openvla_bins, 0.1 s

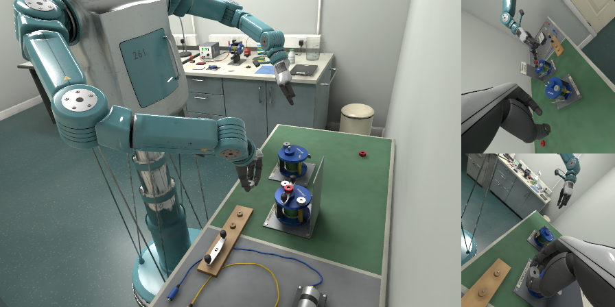R 53 78 805, 9 84 53, 48 -51 72, 16, tips 15 29 124, 24 60 126, 7 59 126. L 218 -196 1108, 42 77 48, 2 -54 84, 11, tips 16 -28 124, 16 -65 125, 6 -43 74. Base. Camera 656, -9 -84 -53

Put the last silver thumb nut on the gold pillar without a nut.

128 128 128 128 128 128 2 128 128 128 128 128 128 128 128 128 128 128 128 128 128 128 29 128 128 128 128 128 128 128 128 128 128 128 128
